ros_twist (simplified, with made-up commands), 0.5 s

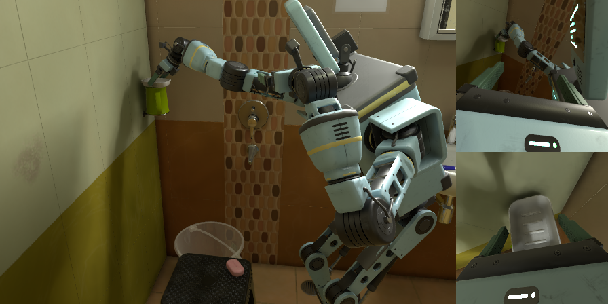R 659 -670 1105, 58 -38 -72, -54 -84 1, 104. L 368 111 1272, -2 -100 -7, -99 1 11, 110. Camera 749 1060 1480, -22 -89 -39, -97 24 -1

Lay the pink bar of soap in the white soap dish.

right_twist: {linear: {x: -0.023, y: 0.015, z: 0.044}, angular: {x: 0.00, y: 0.00, z: 0.00}}
right_gripper: {position: 0.104}
left_twist: {linear: {x: 0.000, y: 0.000, z: 0.000}, angular: {x: 0.00, y: 0.00, z: 0.00}}
left_gripper: {position: 0.110}
